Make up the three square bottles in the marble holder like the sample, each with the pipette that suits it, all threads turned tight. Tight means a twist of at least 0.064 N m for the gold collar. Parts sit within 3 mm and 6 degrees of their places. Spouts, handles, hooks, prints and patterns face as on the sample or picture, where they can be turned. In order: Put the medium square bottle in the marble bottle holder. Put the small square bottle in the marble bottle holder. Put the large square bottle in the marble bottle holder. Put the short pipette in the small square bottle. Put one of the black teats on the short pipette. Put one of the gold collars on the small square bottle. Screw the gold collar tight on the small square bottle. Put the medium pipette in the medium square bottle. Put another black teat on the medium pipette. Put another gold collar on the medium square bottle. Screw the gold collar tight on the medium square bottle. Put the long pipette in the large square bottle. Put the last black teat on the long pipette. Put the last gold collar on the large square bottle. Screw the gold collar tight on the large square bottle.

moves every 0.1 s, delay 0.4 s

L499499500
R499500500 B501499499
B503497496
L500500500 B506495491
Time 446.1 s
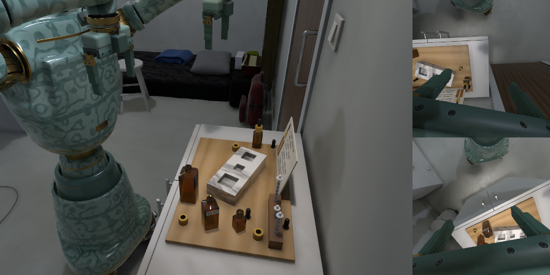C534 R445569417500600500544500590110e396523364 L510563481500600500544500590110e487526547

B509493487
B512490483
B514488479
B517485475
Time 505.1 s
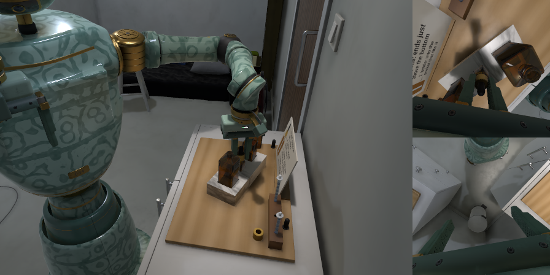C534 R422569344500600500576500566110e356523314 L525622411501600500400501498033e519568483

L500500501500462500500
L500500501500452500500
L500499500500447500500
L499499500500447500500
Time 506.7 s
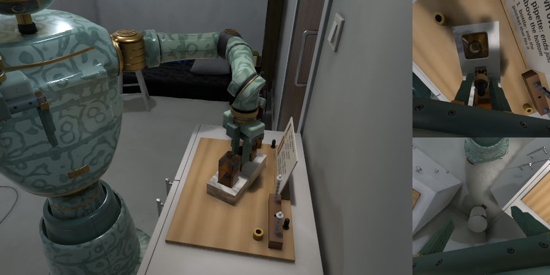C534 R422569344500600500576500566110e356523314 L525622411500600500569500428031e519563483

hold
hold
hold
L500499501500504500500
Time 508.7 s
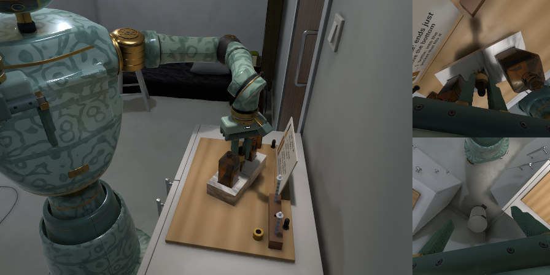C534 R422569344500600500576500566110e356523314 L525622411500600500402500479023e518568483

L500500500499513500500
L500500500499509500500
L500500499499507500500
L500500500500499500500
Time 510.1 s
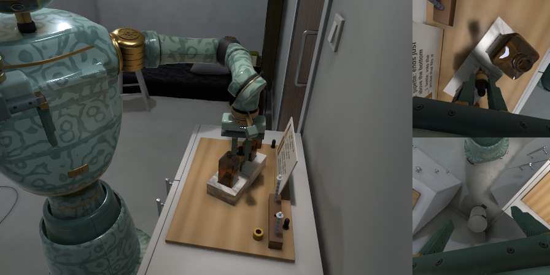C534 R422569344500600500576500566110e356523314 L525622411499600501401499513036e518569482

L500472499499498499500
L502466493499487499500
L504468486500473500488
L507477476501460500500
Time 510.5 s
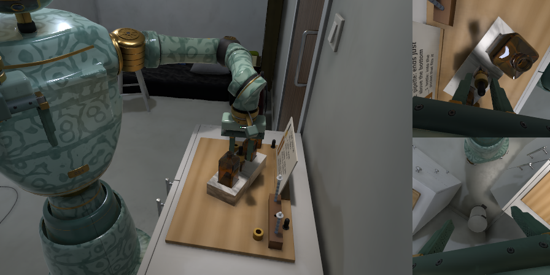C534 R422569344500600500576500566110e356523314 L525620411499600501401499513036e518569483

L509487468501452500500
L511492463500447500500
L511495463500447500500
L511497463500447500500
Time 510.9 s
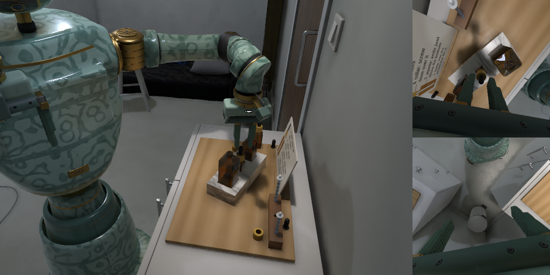C534 R422569344500600500576500566110e356523314 L527607405500600500403500477024e520564476

L511499462499446499500
L511501462499446499500
L511502462500446499500e494489460
L511503462500446499500e491488459
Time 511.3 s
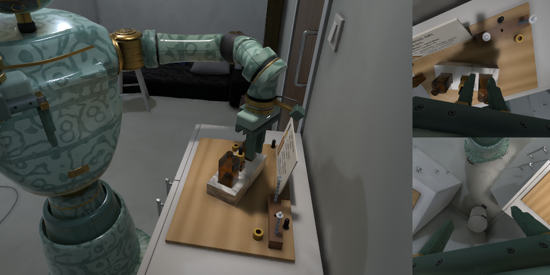C534 R422569344500600500576500566110e356523314 L532605389499600501448500414024e522559459

L511505462499446499500
L511508464499447500500
L511512465500448500500
L508515475500458499500
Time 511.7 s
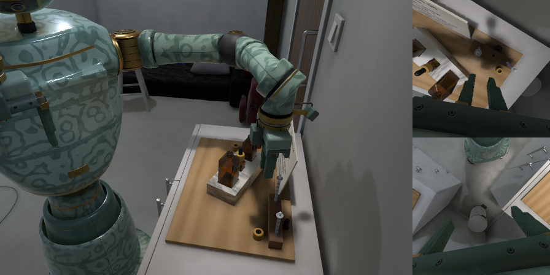C534 R422569344500600500576500566110e356523314 L537606372500600501527501404024e519555442

L504517486499471499500
L502512495499485499500
hold
hold
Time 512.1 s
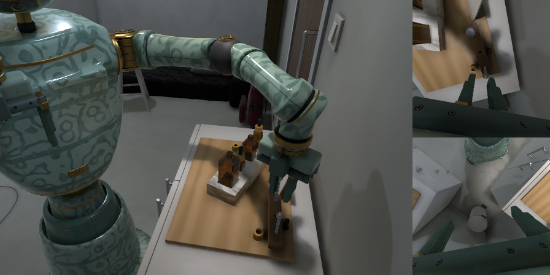C534 R422569344500600500576500566110e356523314 L541610358499600501584501446024e512555425

L499500500500500500500
hold
L500501501
L499508501
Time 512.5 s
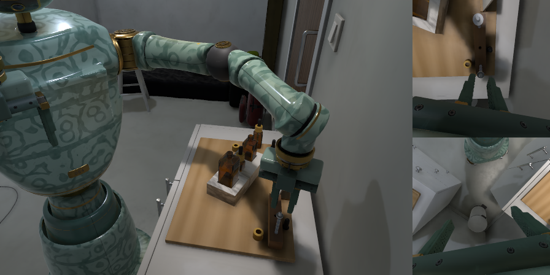C534 R422569344500600500576500566110e356523314 L542613357500600500591500458024e512556423

L499515500
L499513500
L499506500500500500476
hold
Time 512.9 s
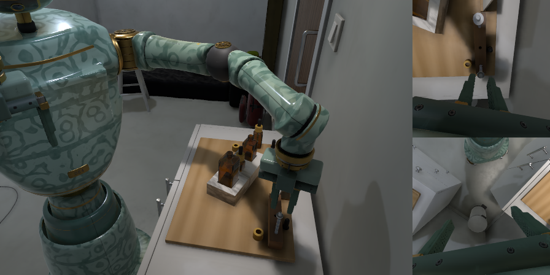C534 R422569344500600500576500566110e356523314 L541615357500600500591500458024e512557423

hold
hold
L500498500
L500487500
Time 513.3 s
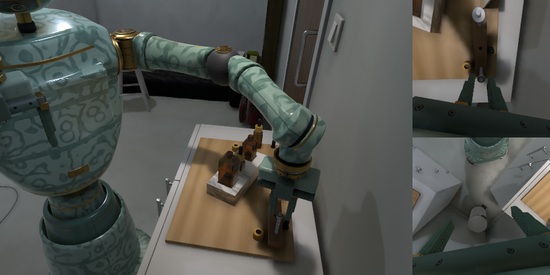C534 R422569344500600500576500566110e356523314 L541619357500600500591500458005e512559423

L499472501
L499459506500499500500e501475507
L498453513500497500500
L496455528500495500500
L495461544500494501500
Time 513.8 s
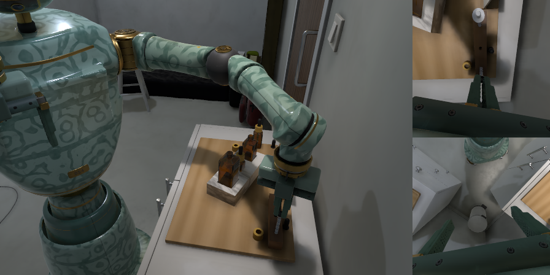C534 R422569344500600500576500566110e356523314 L541613357500600500591500458005e512556423

L494467555500494501500
L493473559501494501500
L492477560501494501500
L492481561501494501500
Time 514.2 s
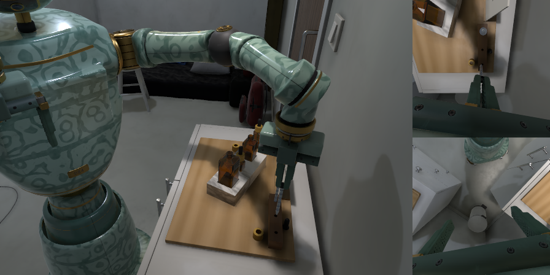C534 R422569344500600500576500566110e356523314 L540596365501600499593499463005e516545437

L493485563501494501500
L493489563501494501500
L492497561501495501500
L492505557501495501500
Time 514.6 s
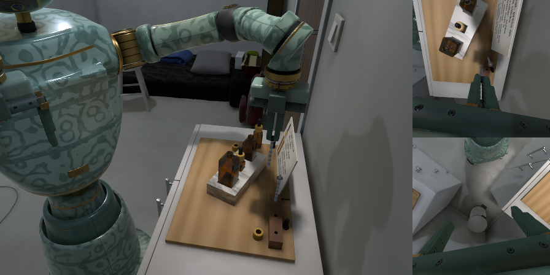C534 R422569344500600500576500566110e356523314 L537585390501600499596499471005e519540463

L495515539502496501500
L498520519501497501500
L499515506
hold
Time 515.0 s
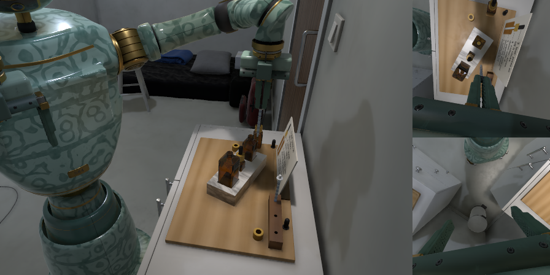C534 R422569344500600500576500566110e356523314 L534582416501600498598499479005e515545488

hold
hold
L501505501
L501511501501500499500
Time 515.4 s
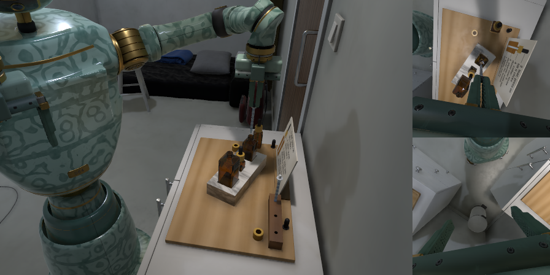C534 R422569344500600500576500566110e356523314 L533588424500600499599500483005e514549492

L500516500
L500520500500500500500
L500526500
L500529501
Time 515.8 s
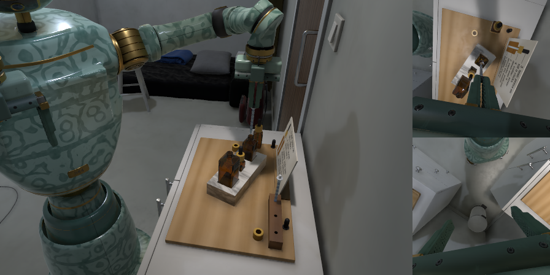C534 R422569344500600500576500566110e356523314 L534589424500600500599500483005e514550492

L499529501
L499526500
L499519500
L499513500
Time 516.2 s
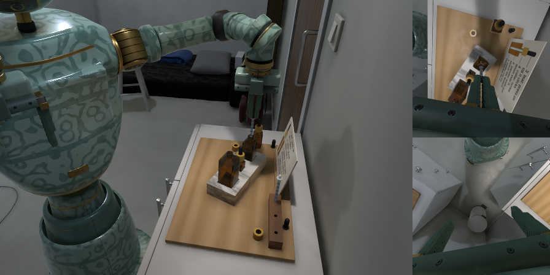C534 R422569344500600500576500566110e356523314 L534601424500600500599500483005e515553493

L500506501
hold
hold
hold
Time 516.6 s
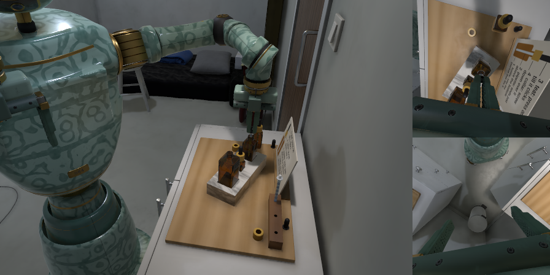C534 R422569344500600500576500566110e356523314 L533610424500600500599500483005e515556494

L499500500500500500515
hold
L500499500
hold
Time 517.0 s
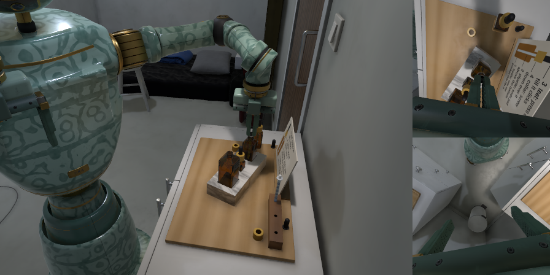C534 R422569344500600500576500566110e356523314 L534611424500600500599500483005e514556494

L501494502499500500500
L503485505498500500500
L512483514495500501506
L527488528491500502500
L536499538489500502500
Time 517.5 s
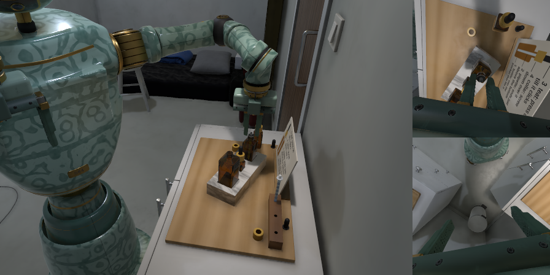C534 R422569344500600500576500566110e356523314 L534610425500600500599500483020e514556494

L539508542488500502500
L538516541488500502500
L534523537488500501500
L525531526489500501500e491509510
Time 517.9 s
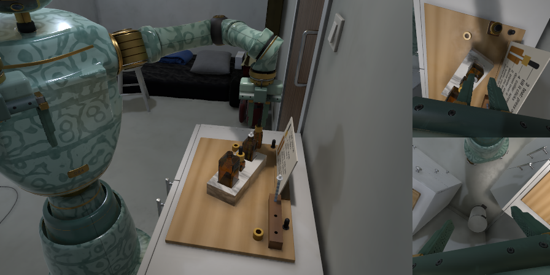C534 R422569344500600500576500566110e356523314 L542605433498599490599500483026e509559504

L512539512491500501500e495508504
L503539502492500501500e497506502
L500531499494499500500e499503500
L499521500496499500500e499502499
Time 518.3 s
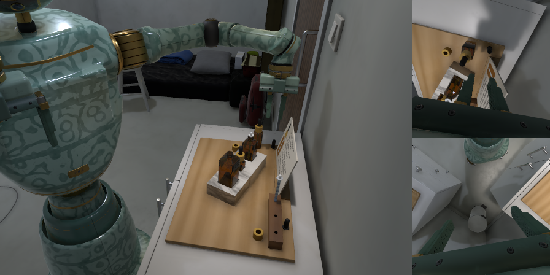C534 R422569344500600500576500566110e356523314 L557613450495596472598500483026e504563511

L499510500
hold
hold
hold
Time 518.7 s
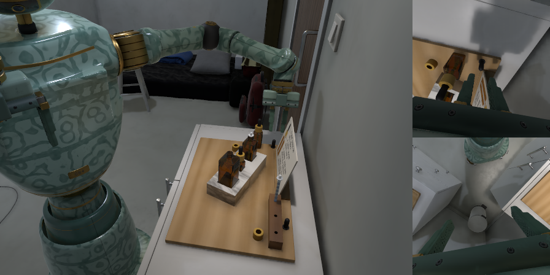C534 R422569344500600500576500566110e356523314 L559628451493592462599500483026e504565511

hold
hold
L499500499
hold
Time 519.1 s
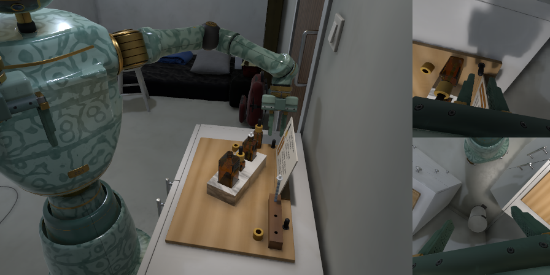C534 R422569344500600500576500566110e356523314 L559630451493592461599500483026e503565512

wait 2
L498507500
L497515499
L498518499
L500517500
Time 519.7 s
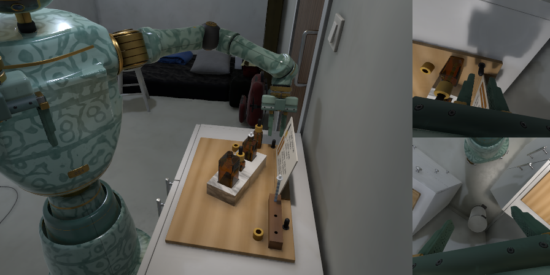C534 R422569344500600500576500566110e356523314 L559630451493592461599500483026e504565511

L500511500
L500505500500501500474
hold
hold
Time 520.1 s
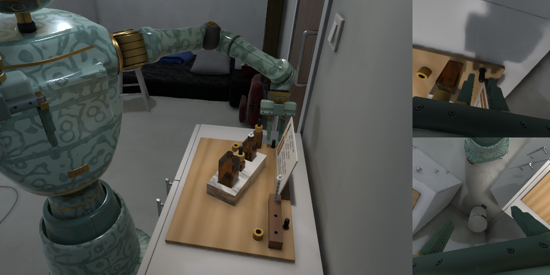C534 R422569344500600500576500566110e356523314 L558637450493592462599500483026e505565510

hold
L499498500500499500500
L500488500500496500500
L501476501500492500500
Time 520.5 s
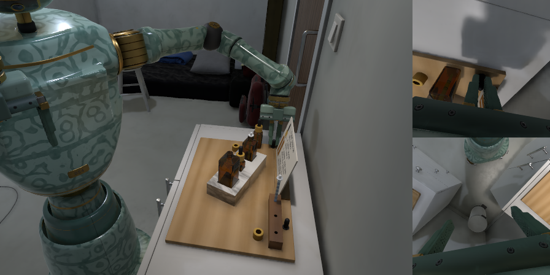C534 R422569344500600500576500566110e356523314 L558639450493592462598500482010e505565509

L501465500500484500500
L500458498500476500500
L493457491500472500500
L485462483500471500500
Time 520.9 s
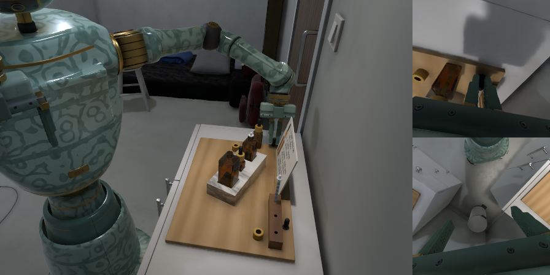C534 R422569344500600500576500566110e356523314 L558634450495592461599500488010e503565512

L477465474500469501500
L472468469500467501500
L469472467500465501500
L467476466499465501500
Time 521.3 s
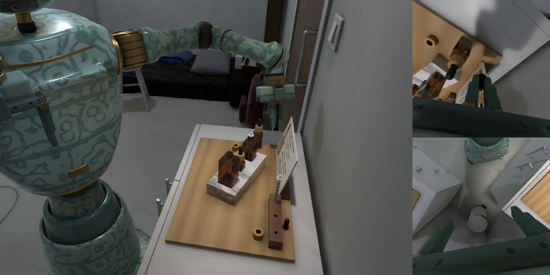C534 R422569344500600500576500566110e356523314 L555616447512592463596499528010e498566518

L468483467499468501500
L472491471500471501500
L481503481500478501500
L491512492499487501500
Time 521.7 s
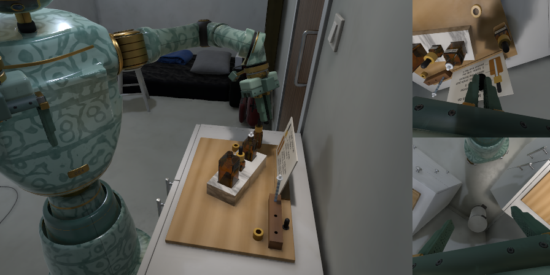C534 R422569344500600500576500566110e356523314 L542603432528592473570499571010e501562514

L497510499499494500500
hold
hold
hold
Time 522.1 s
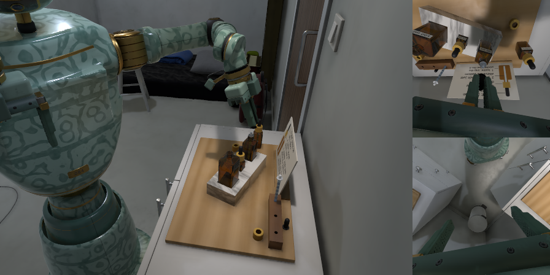C534 R422569344500600500576500566110e356523314 L534604424535592483544500590010e509560505

hold
L499501501
L498502502
L498502502
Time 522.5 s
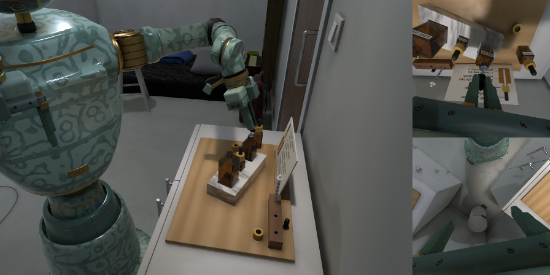C534 R422569344500600500576500566110e356523314 L534605424536592483542500591010e509560504

L498503502
L499504501
L500504500
L500504500
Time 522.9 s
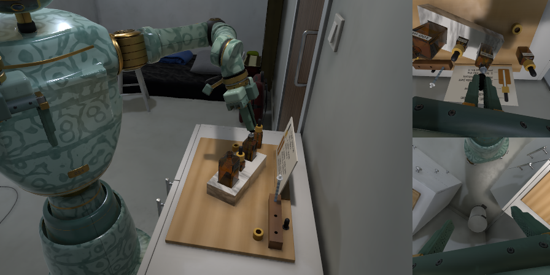C534 R422569344500600500576500566110e356523314 L534605424536592483542500591010e508560505

L500505500
L499505500
L500504501
L500504501
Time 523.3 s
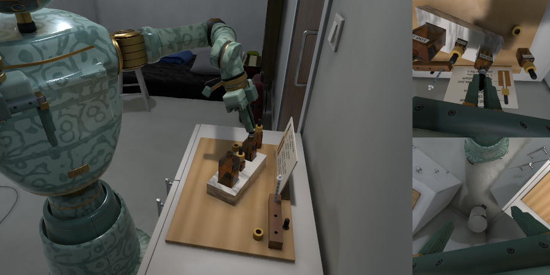C534 R422569344500600500576500566110e356523314 L533608424536592483542500591010e508560505

L499506501500500501500
L500508500
L500510500
L500512501
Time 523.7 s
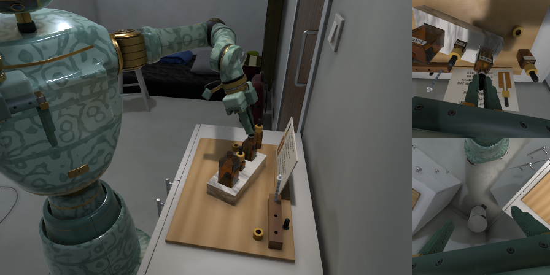C534 R422569344500600500576500566110e356523314 L533609424536592483543500590010e508561505

L500513501
hold
hold
L499506501
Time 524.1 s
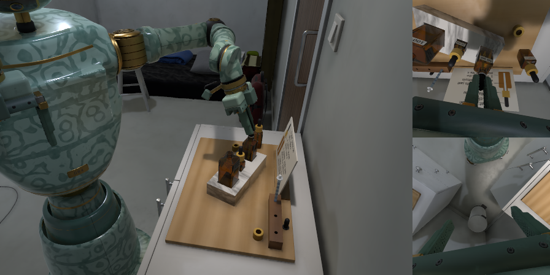C534 R422569344500600500576500566110e356523314 L533609424537591483542500591010e508561506

L499501501501500503516
L500500500501500502500
hold
hold
L499497501
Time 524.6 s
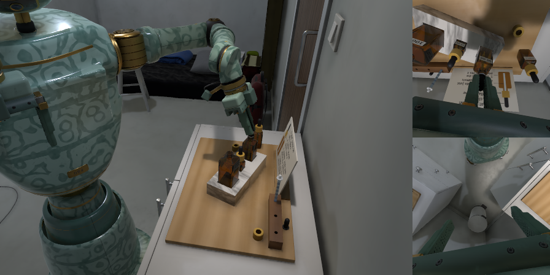C534 R422569344500600500576500566110e356523314 L533609424536592483543500591011e508561505

L500487500
L499476501500500501514
L497473509502500503500
L495479518503500506500
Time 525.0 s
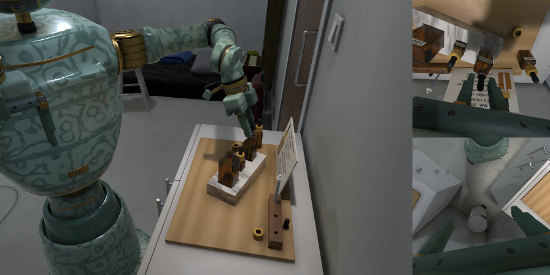C534 R422569344500600500576500566110e356523314 L533609424535592484543500591026e508561505

L491501529504500509500
L489524538505500511500
Re500500500 L489541538506499512500e481512522
L490548531506500512500e486511515
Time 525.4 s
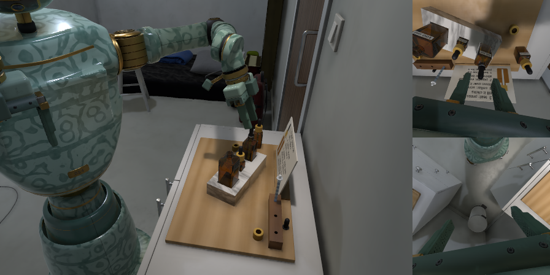C534 R422569344500600500576500566110e356523314 L533600427532593485543500590040e507560507

L492552521506500513500e494505505
L494552513506500512500e503500496
L496541506504500508500e508499491
L498527503503500505500e506500493
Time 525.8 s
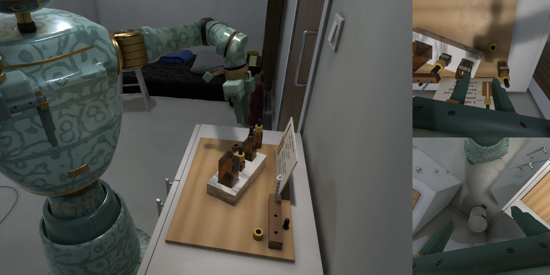C534 R422569344500600500576500566110e356523314 L528612442517598492542500591040e500564516

L499514501
hold
hold
hold
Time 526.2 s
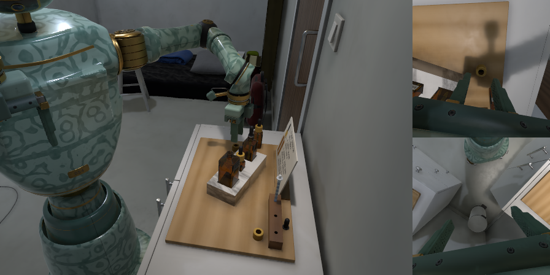C534 R422569344500600500576500566110e356523314 L526632447501600499542500591040e502564513

hold
L499505499
L498511498
L499513498
L500512500
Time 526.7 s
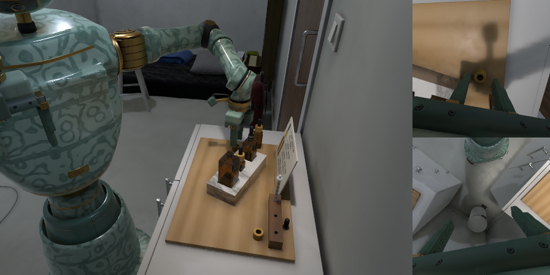C534 R422569344500600500576500566110e356523314 L526634447500600500543500591040e502564513

L500508501
L499504500500500500460
hold
hold
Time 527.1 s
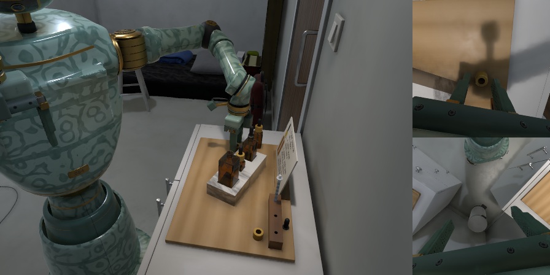C534 R422569344500600500576500566110e356523314 L526639446500600500542500591040e504564512

hold
L500498500499499500500
L500488500500497500500
L500474501500493500500
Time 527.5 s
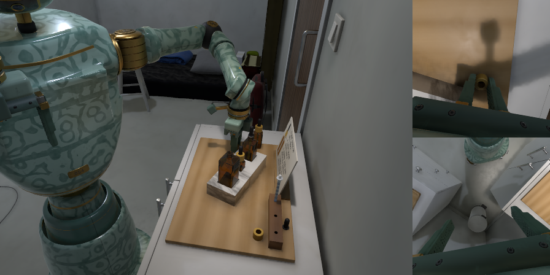C534 R422569344500600500576500566110e356523314 L526640446500600500542500591023e504564511

L499459501500485500500
L500449499500478500500
L502447494501475501500
L505450487501475501500
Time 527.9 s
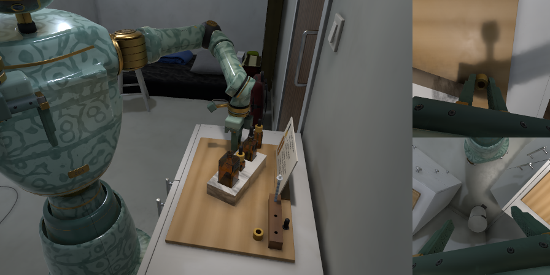C534 R422569344500600500576500566110e356523314 L526635446500600500538500593023e503564513

L509454475501474500500
L511459465500473500500
L513467459500474500500e526485461
L513478460500477500500e522484462
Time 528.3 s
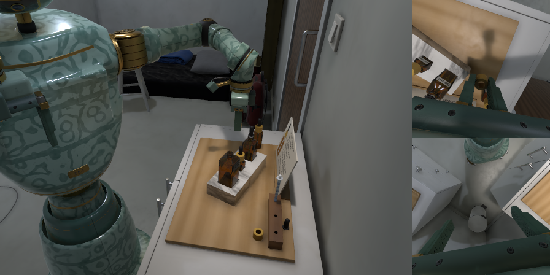C534 R422569344500600500576500566110e356523314 L527610442500600500499500600023e504562511

L509496473500483500500
L504511488500490499500
L501510497499495499500
hold
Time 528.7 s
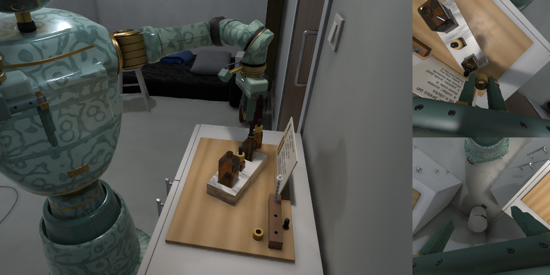C534 R422569344500600500576500566110e356522314 L532599427499600500466500594023e514556496

hold
hold
L500501500
L500503501
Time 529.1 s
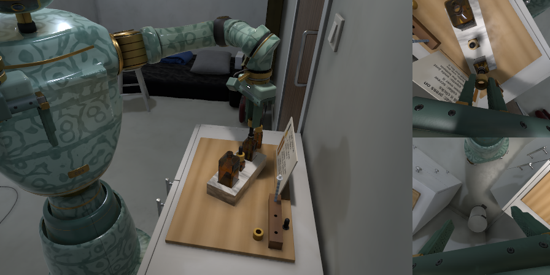C534 R422569344500600500576500566110e356523314 L533602424500600500457500590023e515556493

L500504501
L500505501
L500505501
L499505500
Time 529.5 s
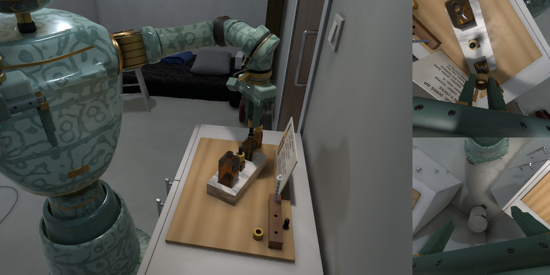C534 R422569344500600500576500566110e356523314 L533602424500600500457500590023e515556493

L499504500
L500504500
L500505500
L499506500
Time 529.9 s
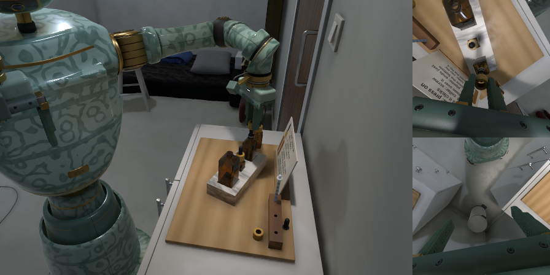C534 R422569344500600500576500566110e356523314 L533605424500600500457500590023e515557493

L499505500
L500505501
L500505501
L500505500
